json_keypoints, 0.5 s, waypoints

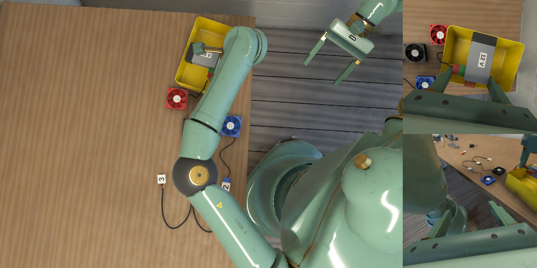R 314 -241 130, -4 85 -53, 99 9 8, 85. L 537 -87 107, 22 8 -97, 35 -94 0, 77. Camera 402 140 1041, 6 -6 -100, -77 -63 -1
{"right": {"points": [318.8, -342.7, 193.3, 261.9, -246.0, 125.6, 366.6, -236.2, 133.7]}, "left": {"points": [510.0, -97.0, 223.5, 553.3, -133.0, 106.9, 519.8, -41.9, 106.8]}}

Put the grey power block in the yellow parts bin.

{"right": {"points": [318.8, -342.6, 193.4, 261.9, -245.9, 125.6, 366.6, -236.1, 133.7]}, "left": {"points": [510.6, -96.1, 157.6, 547.3, -113.5, 41.1, 527.5, -59.7, 40.9]}}
